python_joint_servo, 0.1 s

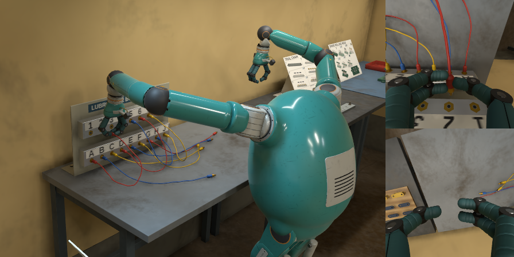R joints 105 77 -63 98 108 -106 -41, 452 -278 303, 5 0 -100, 1 100 0, 24, tips 0 -21 129, 12 20 130, -12 20 130. L joints 98 91 -87 82 103 -80 -71, 505 497 181, 14 2 -99, -13 99 0, 5, tips 0 12 129, 12 -10 130, -12 -9 131. Torso joints 472. Base. Camera -936 1337 861, 70 -61 -36, -64 -76 5
right.servo_j([1.830, 1.348, -1.102, 1.718, 1.882, -1.846, -0.708])
right.gripper.move(0.024)
right.move_thumb(0.000, -0.021, 0.129)
right.move_index(0.012, 0.020, 0.130)
right.move_middle(-0.012, 0.020, 0.130)
left.servo_j([1.713, 1.591, -1.516, 1.426, 1.798, -1.388, -1.247])
left.gripper.move(0.005)
left.move_thumb(0.000, 0.012, 0.129)
left.move_index(0.012, -0.010, 0.130)
left.move_middle(-0.012, -0.009, 0.131)
torso.move(0.472)
base.move(0.000, 0.000, 0.000)

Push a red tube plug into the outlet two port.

right.servo_j([1.830, 1.347, -1.102, 1.715, 1.881, -1.846, -0.710])
left.servo_j([1.711, 1.548, -1.512, 1.351, 1.810, -1.412, -1.323])
left.gripper.move(0.000)
left.move_thumb(0.000, -0.002, 0.120)
left.move_index(0.012, 0.001, 0.124)
left.move_middle(-0.012, 0.003, 0.124)
